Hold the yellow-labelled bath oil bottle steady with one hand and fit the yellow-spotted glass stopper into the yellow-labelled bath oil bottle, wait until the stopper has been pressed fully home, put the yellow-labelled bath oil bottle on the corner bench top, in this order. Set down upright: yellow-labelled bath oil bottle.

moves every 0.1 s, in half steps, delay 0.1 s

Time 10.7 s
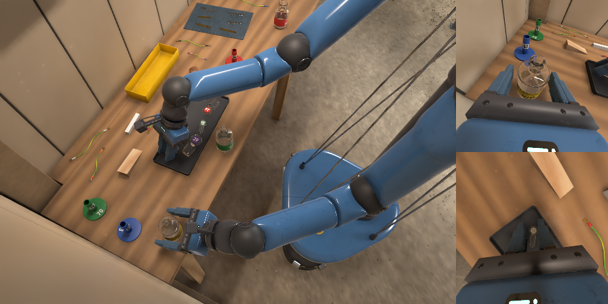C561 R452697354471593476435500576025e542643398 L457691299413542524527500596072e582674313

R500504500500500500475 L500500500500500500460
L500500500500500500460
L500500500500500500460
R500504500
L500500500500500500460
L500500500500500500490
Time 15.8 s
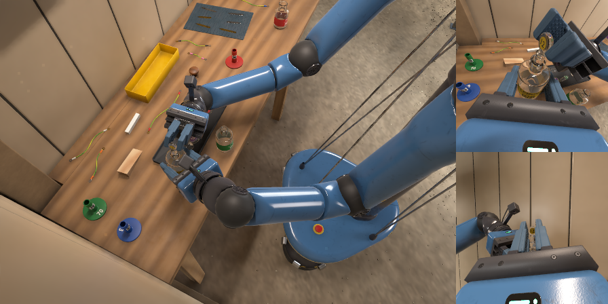C561 R469640330483453413405484527017e554656407 L465663333439542567574500567053e572672311

R501516499
R500516500
R501514501
R501516501
hold
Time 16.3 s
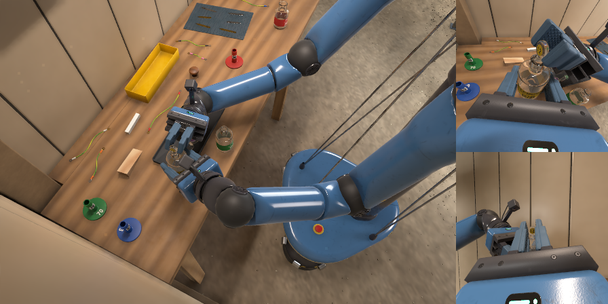C561 R469642330484452414405484527017e553655406 L465663333439543567574501567053e572672312

R503512500
hold
hold
R503506500
R501502501504500498520
hold
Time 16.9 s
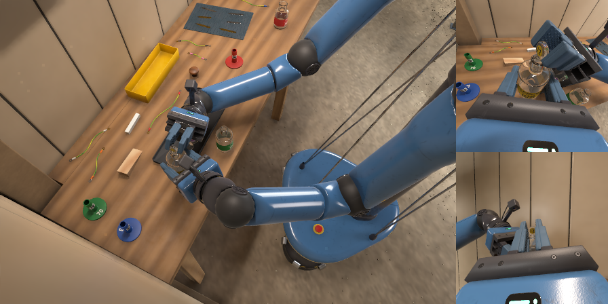C561 R469642330484452414405483527017e553655406 L465663333439542567574501567052e572672311

R501504501501500499500
hold
hold
hold
R502500504
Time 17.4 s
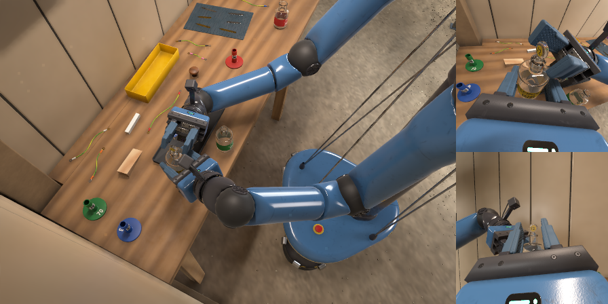C561 R469643330484453413405484527037e553655406 L465662333439542567574501568052e572672311

R507496522
R514492545
R521488567
R526486582 L499498499
R526482588 L489498488500492500500
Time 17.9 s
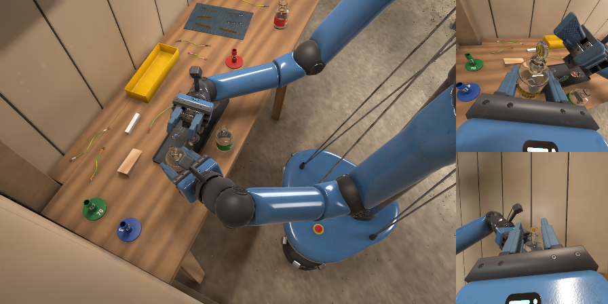C561 R472641342483453413405484527037e558660411 L465663333439542567574500567052e572672311

R526478582 L479500476500482500500
R520480564 L468500463500476500500
R515486546 L461500454500470500500
R508494524 L459510450500468500500
R502498507 L464524454500470500500
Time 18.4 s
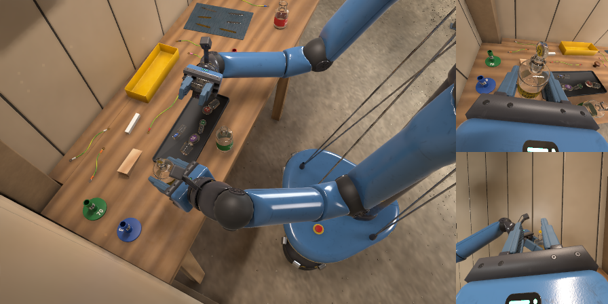C561 R478637360483454413405484527037e567666420 L457663324426542553558500581052e571671311

L476548467500478500500
L488568484500486500500
L497576495500492500500
R500498500 L501578499500494500500
L500568500500496500500
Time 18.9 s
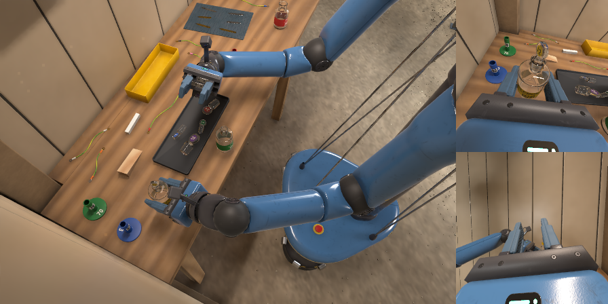C561 R478637360483453413405484527037e567666420 L452679318419542541545500589052e575672312

L501554501
L501534499
L501518499
L501508499
L501506501
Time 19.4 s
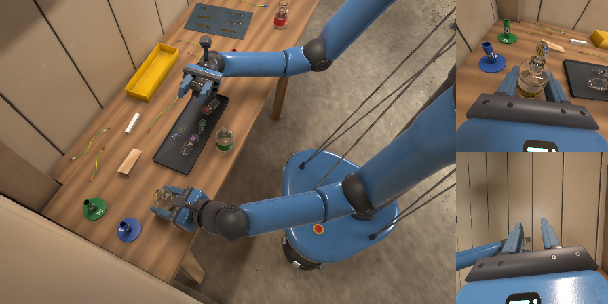C561 R477637360484453413405484527037e567666420 L452691318419542540544500590052e577673313

hold
hold
L500502500500500500520
hold
hold
hold
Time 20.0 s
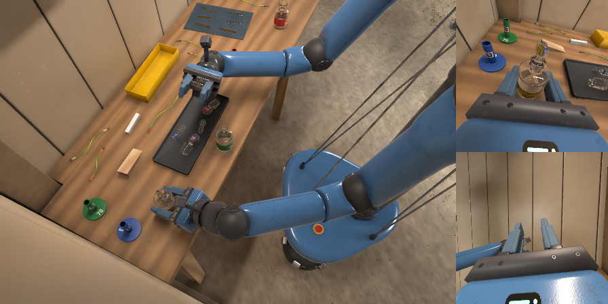C561 R478637360484453413405484527037e567666420 L452691318419542540544500590058e577673313

hold
hold
L510494495
L526486489
L543476479
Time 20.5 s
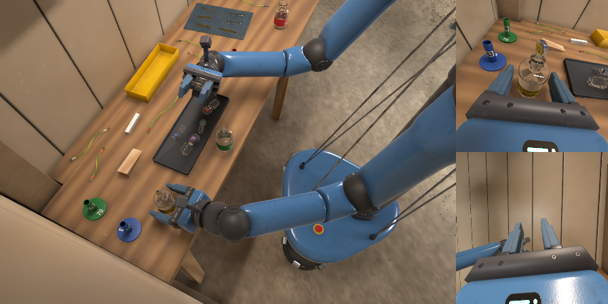C561 R477637360483453413405484527037e567666420 L454690317419542540544500590072e578673313

L557470473
L562466470
L563466468
L557470473
L543478479
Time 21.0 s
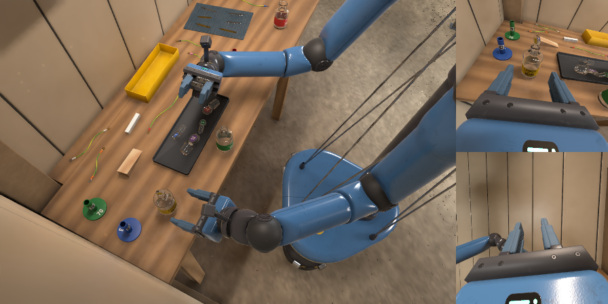C561 R478637360484453413405484527037e567666420 L470682309418542540544500590072e589675315

L525486487
L510494495
hold
hold
hold
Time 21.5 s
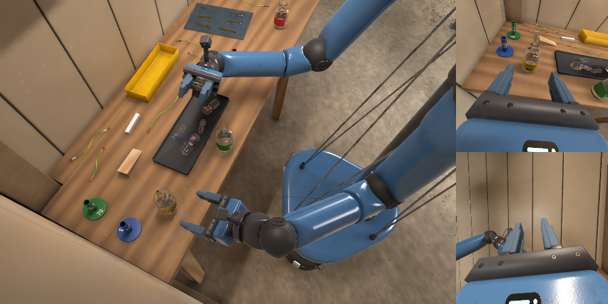C561 R477637360484453413405484527037e567666420 L475679307419542540544500590072e593675316

hold
hold
hold
hold
hold
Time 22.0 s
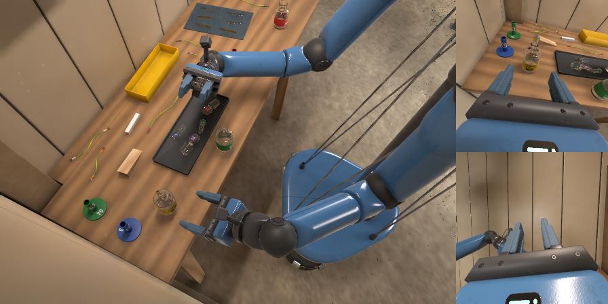C561 R478637360484453413405484527037e567666420 L475679307419542540544500590072e593675316

hold
hold
hold
hold
hold
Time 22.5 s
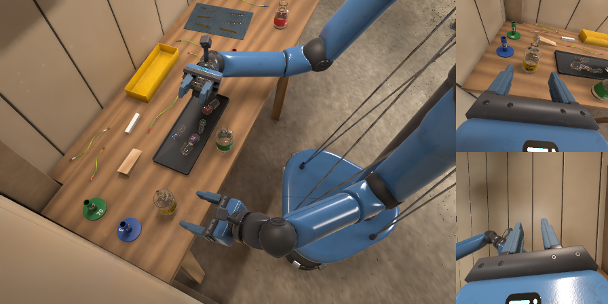C561 R478637360484453413405484527037e567666420 L475679307419542540544500590072e593675316

hold
hold
hold
hold
hold
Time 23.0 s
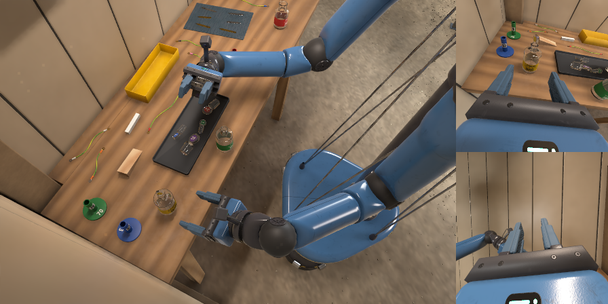C561 R478637360484453413405484527037e567666420 L475679307419542540544500590072e593675316

done
